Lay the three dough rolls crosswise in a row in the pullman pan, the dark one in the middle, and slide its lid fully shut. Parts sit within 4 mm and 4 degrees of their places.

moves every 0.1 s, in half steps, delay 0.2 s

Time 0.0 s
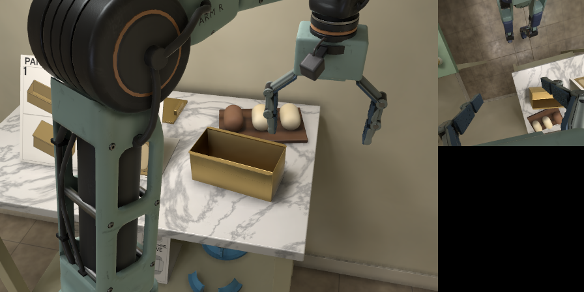C539 R536611392499600500403499524138e478536326

hold
B501502500
B505505500
B511511500
B516516500
B520522500
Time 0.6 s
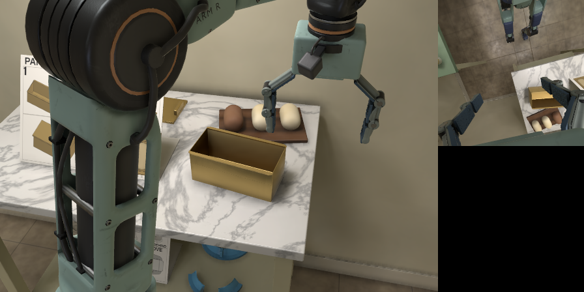C539 R535611393499600500403499524138e478536327

B524526500
B528529500
B530532500
B532534500
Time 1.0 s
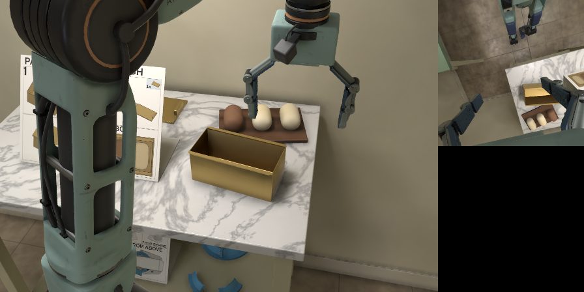C539 R527611405499600500403499524138e471536337

B533535500
B534536500
B534536500
B532534500
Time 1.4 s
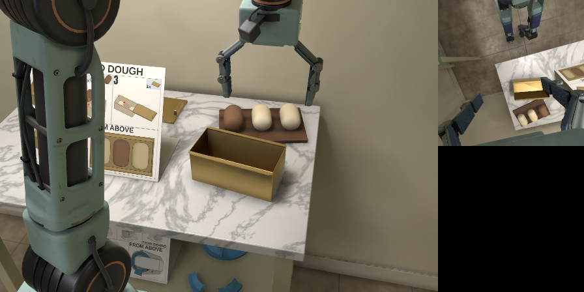C539 R516611423499600500403499524138e460536354

B530531500
B528529500
B524526500
B520522500
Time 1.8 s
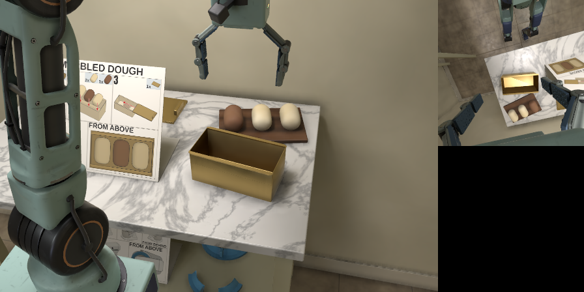C539 R505611440500600500403500524138e448536371

B516517500
B511511500
B506506500
hold
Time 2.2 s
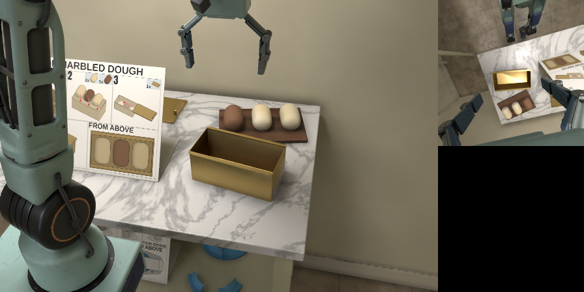C539 R498611450500600500403500524138e441536383

hold
hold
hold
hold
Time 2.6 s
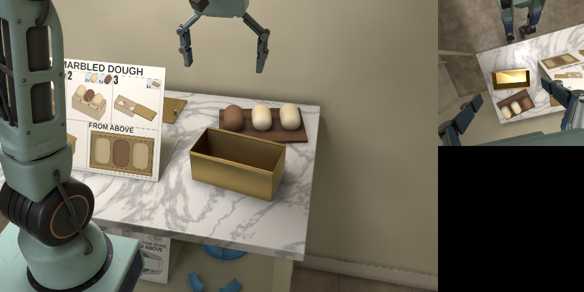C539 R497611451499600500403499524138e440536384

R509514520500500500460
R520528544500500500460
R527546565500500500460
R530558574500500500460
R532566578504498499460
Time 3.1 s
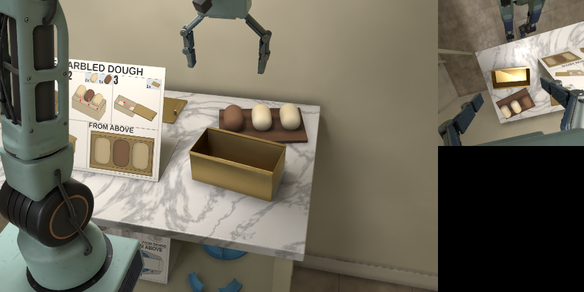C539 R499614455499600500403499524133e443537389

R532568580508496497462
R532566578512494498500
R532566578516492497500
R532568580518492496500
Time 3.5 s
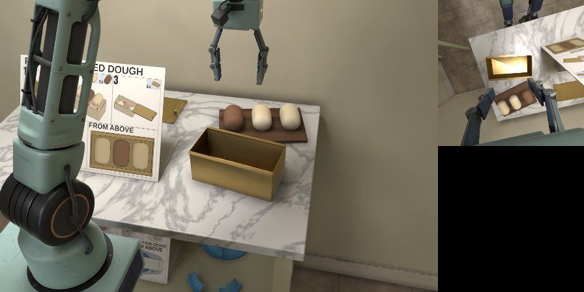C539 R506628472500600502403499523079e452544403

R530568580520490495500
R530568579520490497500
R530566579520490495500
R528566579520490495500
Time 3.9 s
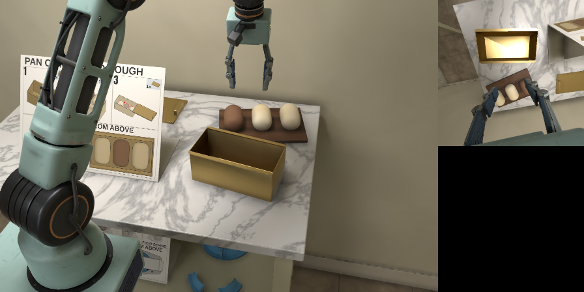C539 R513643489501599513401499516070e460552413

R527568577518492496500
R528570573516494497500
R525570570514494497500
R517558553
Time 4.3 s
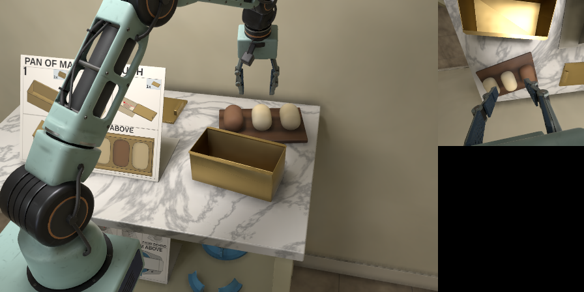C539 R519658506502597525400499509070e468562422

R510544535
R503522516
R501506504
R500498500
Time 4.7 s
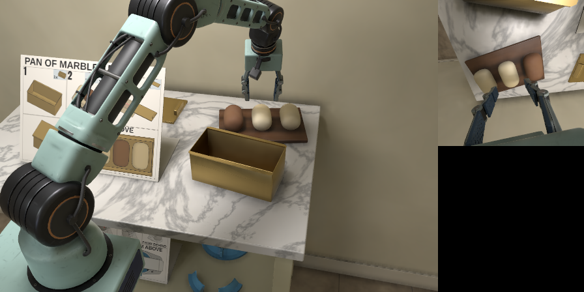C539 R524671518502595530400500507070e474575429

hold
hold
hold
R501524502500494500500
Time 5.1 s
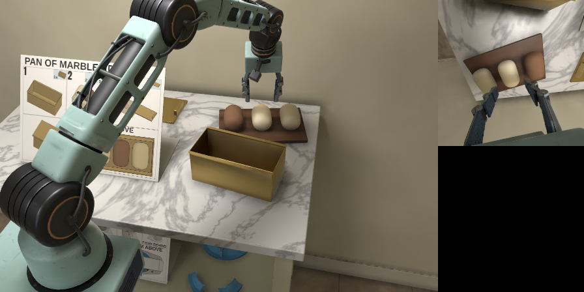C539 R524671518502595531400500507070e474575429

R501550504500490500500
R504566505500492500500
R501562504502494499500
R500554500
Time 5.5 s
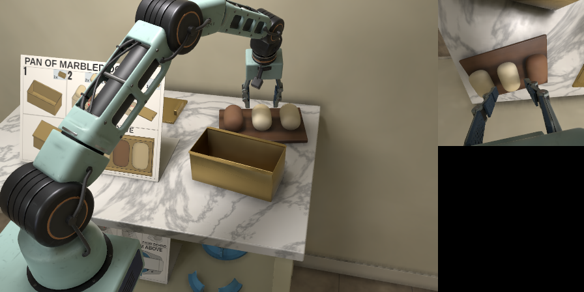C539 R524679518501595530400500502070e476578430

R500540500
R500522500500500500500
hold
hold
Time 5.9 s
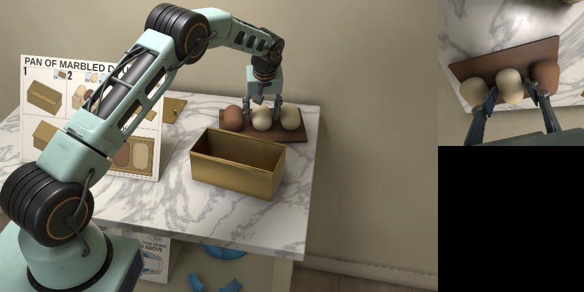C539 R524689519500595531400500500070e478584432

R500500500500500500474
R500502500
hold
hold
hold
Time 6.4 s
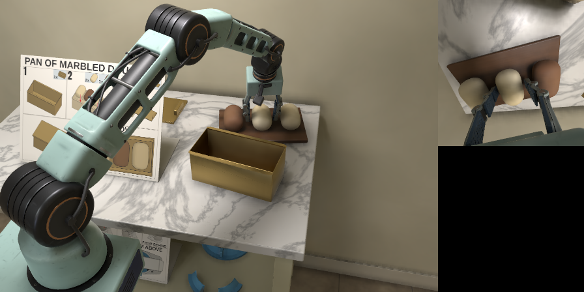C539 R524690519500595531400500500070e479584432

hold
hold
hold
hold
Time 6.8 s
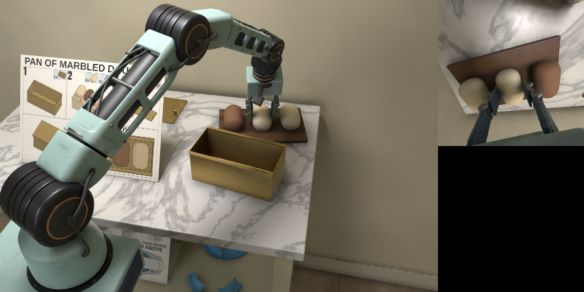C539 R524690519500595531400500500046e479584432

hold
R500478500
R499454496
R491434480501504502500
R482424460501510504500
